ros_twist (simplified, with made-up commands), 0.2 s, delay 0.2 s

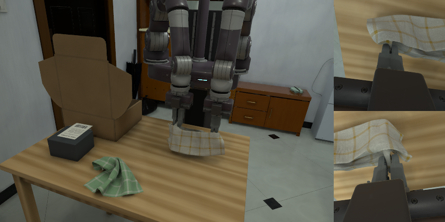R 356 31 117, 0 -1 -100, -2 -100 1, 10. L 359 176 118, 1 0 -100, -1 -100 0, 2. Base. Camera 1106 253 510, -86 -31 -41, -35 93 4

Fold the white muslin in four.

right_twist: {linear: {x: -0.022, y: -0.007, z: 0.125}, angular: {x: -0.01, y: 0.00, z: 0.03}}
right_gripper: {position: 0.006}
left_twist: {linear: {x: -0.020, y: -0.007, z: 0.123}, angular: {x: 0.00, y: 0.00, z: 0.00}}
left_gripper: {position: 0.005}
cmd_vel: {linear: {x: 0.000, y: 0.000}, angular: {z: 0.00}}
